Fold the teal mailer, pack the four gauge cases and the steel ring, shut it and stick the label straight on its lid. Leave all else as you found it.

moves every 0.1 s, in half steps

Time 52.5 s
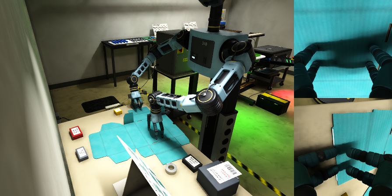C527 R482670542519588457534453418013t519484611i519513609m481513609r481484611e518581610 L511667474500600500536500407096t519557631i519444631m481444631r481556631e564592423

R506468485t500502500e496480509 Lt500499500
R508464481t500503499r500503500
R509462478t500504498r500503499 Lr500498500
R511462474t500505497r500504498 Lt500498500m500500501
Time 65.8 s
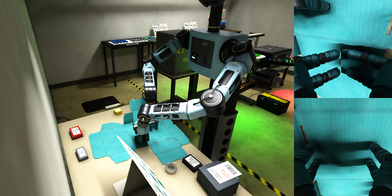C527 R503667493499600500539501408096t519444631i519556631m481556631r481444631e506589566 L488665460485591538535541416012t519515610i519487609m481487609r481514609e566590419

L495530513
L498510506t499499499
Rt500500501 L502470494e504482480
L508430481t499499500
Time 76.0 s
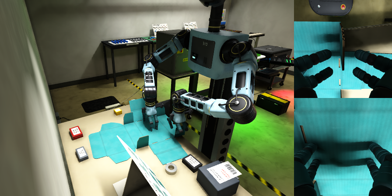C527 R503667493499600500539501408096t519444631i519556631m481556631r481443631e506589565 L540659461500600500539500408035t519526610i519474610m481474610r481526610e589589404

hold
Rr500504501 L497500501
Rt500502500i500497501m500497501r500503501
Rt500507501i500488502m500488502r500511502
Rt500513502i500478502m500478502r500521502 Lt500496499i500504499m500504499r500496499
Rt500516502i500474502m500474502r500525502
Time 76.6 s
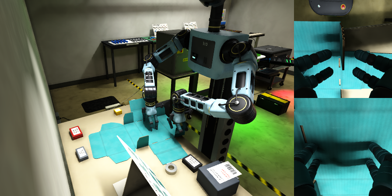C527 R503667493499600500539500408092t519445632i519553631m481553631r481445632e506589565 L540659461500600500539500408032t519524610i519476610m481476610r481524610e589589404

Rt500514502i500478502m500478502r500522502
Rt500509500i500487501m500488501r500515501 Lt500495500i500505500m500506500r500494500
Rt500503500i500496501m500496501r500507501 Lt500495500i500505500m500505500r500495500
Rt500501500i500499500m500499500r500504500 Lt500495500i500505500m500505500r500495500
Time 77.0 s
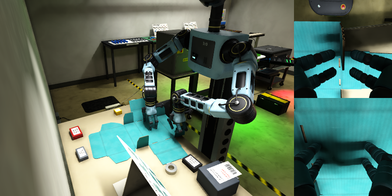C527 R503666493499600500539500408081t519451632i519547632m481547632r481450632e506589566 L540659462500600500539500408021t519518609i519481609m481481609r481519609e589589404

Rt500498500i500501500m500502500r500502500 Lt500495500i500505500m500505500r500495500
Rt500497500i500503500m500503500r500499500 Lt500495500i500505500m500505500r500495500
Rt500496500i500504500m500504500 Lt500495500i500505500m500505500r500495500
Ri500505500m500505500r500498500 Lt500495500i500505500m500505500r500495500
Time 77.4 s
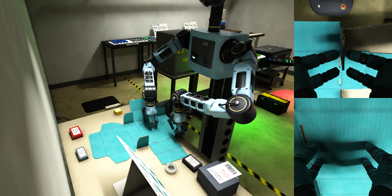C527 R503666493500600500539500408081t519450632i519547632m481547632r481450632e506589566 L540659462500600500539500408009t519512609i519487609m481487609r481513609e589589404

Rt500495500i500506500m500506500r500497500 Lt500495500i500505500m500505500r500495500
Lt500495500i500505500m500505500r500495500
Rm500507499 Lt500495500i500505500m500505500r500495500
Ri500506499r500497499 Lt500496500i500505500m500505500r500495500
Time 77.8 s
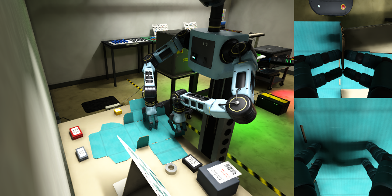C527 R503666493500600500539500408085t519450632i519551632m481547632r481448632e506589565 L540659461500600500539500408000t519507610i519491610m481493609r481508609e589589404

Rt500495499 Lt500499498i500503498m500502498r500498498
Lt500497496i500506494m500505495r500495495
Rm500508500 L490498498t500494494i500510491m500508492r500491492
Rr500499500 L474492494m500509492r500491492
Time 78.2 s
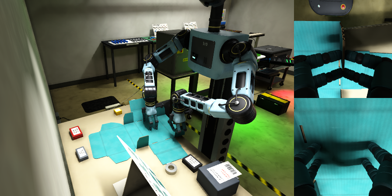C527 R503667493500600500539500408088t518450631i519554631m481547631r481446631e506589565 L540659461500600500539500408000t519507608i519493608m481494607r481505607e588589404

L460490488t500493495i500510492
L448492483i500510493r500492494
L445498482m500508494
L441504480
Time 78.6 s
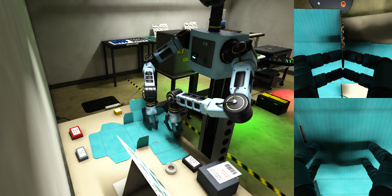C527 R503667493499600500539500408088t518450631i519554631m481547632r481445631e506589565 L533657459500600500539500408000t519506608i519493608m481494607r481505607e586589405

L441510480
L444518479
L447526481
L451532482e472502515
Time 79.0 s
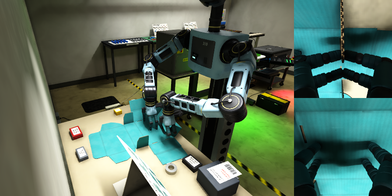C527 R503667493499600500539500408088t518450631i519554631m481547632r481445631e506589565 L525660456500600500539500408000t519506608i519493608m481494607r481505607e582589407

L454538486
L458544487
L468540489
L479528494
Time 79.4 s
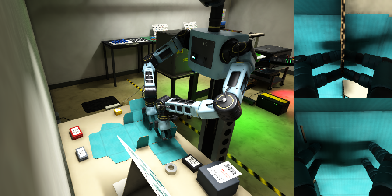C527 R503667493500600500539500408088t518450631i519554631m481547632r481445631e506589565 L520665455500600500539500408000t519506608i519493608m481494607r481505607e578590410

hold
hold
hold
L496504498
hold
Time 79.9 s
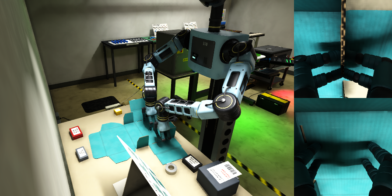C527 R503667493499600500539500408088t518450631i519554631m481547632r481445631e506589565 L519667454500600500539500408000t519506608i519493608m481494607r481505607e577591410

L496500498t500497498i500505496m500504497r500496497
L496494498t500501500i500501500m500499500r500499500
L487482495t500502500i500498500m500498500r500502500
L469466487t500504500i500496500m500496500r500504500
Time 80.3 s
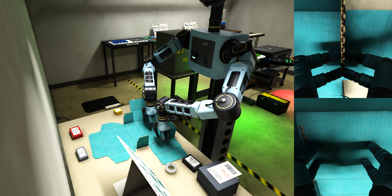C527 R503667493500600500539500408088t518450631i519554631m481547632r481445631e506589565 L519666454500600500539500408000t519508608i519492609m481493608r481506608e577590410

L453458479t500510500i500489500m500491500r500511500
L441456474t500520503i500480503m500481504r500519504
L438462473t500517504i500483504m500482505r500518505
L434470471r500513504
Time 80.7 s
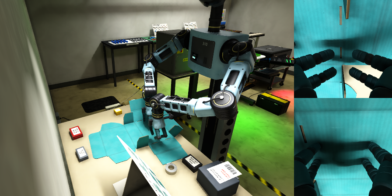C527 R503667493500600500539500408088t518450631i519554631m481547632r481445631e506589566 L511659450500600500539500408033t519525611i519476611m481478611r481522611e574588410

L433476468t500504502
L431480468m500497501
L444484473
L464490483
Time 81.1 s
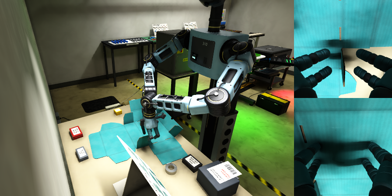C527 R503667493500600500539500408088t518450631i519554631m481547632r481445631e506589566 L501656445500600500539500408041t519529613i519472612m481472613r481528613e568586413

L481494492
hold
hold
hold
hold
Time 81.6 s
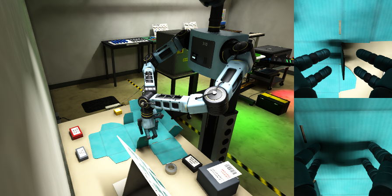C527 R503667493500600500539500408088t518450631i519554631m481547632r481445631e506589566 L499655444500600500539500408041t519529613i519472612m481472613r481528613e567585414

Lm500506504r500494504
hold
Lm500506504r500494504
Lm500506503r500494503
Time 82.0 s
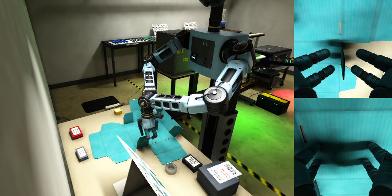C527 R503667493500600500539500408088t518450631i519554631m481547632r481445631e506589566 L499655444500600500539500408041t519529613i519472612m481477617r481522617e567585414

Lm500506503r500494503
Lm500507503r500493503
Lm500507503r500493503
Lm500508501r500492501
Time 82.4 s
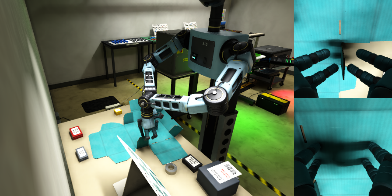C527 R503667493500600500539500408088t518450631i519554631m481547632r481445631e506589566 L499655444500600500539500408041t519529613i519472612m481485621r481515620e567585414

Lm500510499r500491499
Lm500511498r500490498
Lm500511497r500489497
Lm500511497r500490497
Lm500511495r500489496
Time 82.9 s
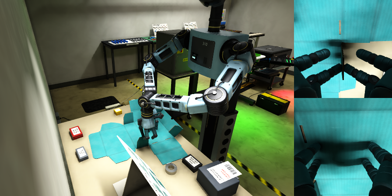C527 R503667493500600500539500408088t518450631i519554631m481547632r481445631e506589566 L499655444500600500539500408041t519529613i519472612m481493621r481507621e567585414

Lm500511495r500489495
L500502500
R500524506 L512498507
L527494513
R500522506 L539492520
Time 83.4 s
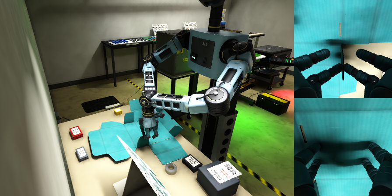C527 R503667493500600500539500408089t519450631i519554631m481547632r481445631e506589566 L500654445499600500539500408041t519529613i519472612m481493621r481507621e568585413

L547496523
L550502525
L552506526
L551514527
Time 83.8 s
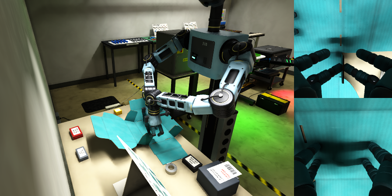C527 R503667493500600500539500408088t519450631i519554631m481547632r481445631e506589566 L508654449499600500539500408041t519529613i519472612m481493621r481507621e572586410

L550520525
L548526526
L547532523
L543536522
